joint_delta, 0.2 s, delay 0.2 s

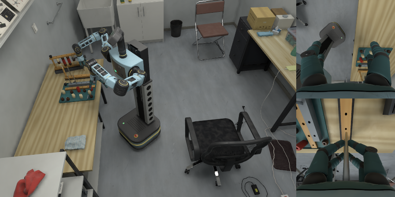R joints 73 125 -85 116 -83 82 -64, 219 -541 934, -7 5 -100, -58 -81 0, 3, tips 18 -8 131, 19 12 131, -19 6 130, -19 -6 130. L joints 114 27 -82 109 -63 100 50, 348 37 1126, 0 0 -100, 81 -59 0, 112, tips 19 66 131, 19 -66 131, -19 -66 131, -19 66 131. Torso joints 686. Base. Camera 784 1250 2262, -41 -54 -74, -76 65 -5

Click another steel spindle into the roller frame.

R496481425493464426505497t500506497i500490496m500493497r500507497 L500501500502500500501500 B500500500
